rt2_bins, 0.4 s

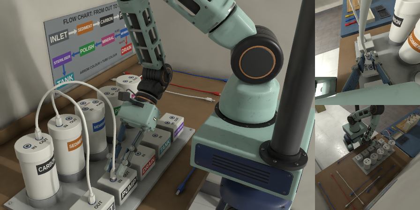R 300 174 94, 1 75 -66, 100 0 2, 22. Base. Camera -107 682 626, 43 -77 -48, -87 -49 1

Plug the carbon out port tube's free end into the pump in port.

0 128 128 128 128 128 128 255 128 128 128
